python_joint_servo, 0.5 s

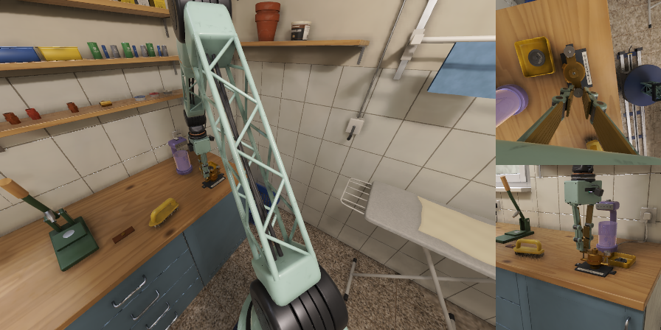R joints 24 38 104 0 39 -95, 725 -304 100, -1 0 -100, -95 32 1, 23. Torso joints 147. Base. Camera 35 142 713, 51 -63 -58, -78 -63 0
arm.servo_j([0.412, 0.662, 1.812, -0.002, 0.674, -1.650])
arm.gripper.move(0.023)
torso.move(0.147)
base.move(0.000, 0.000, 0.000)

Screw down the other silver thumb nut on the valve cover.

arm.servo_j([0.413, 0.663, 1.810, 0.003, 0.674, -0.827])
arm.gripper.move(0.000)
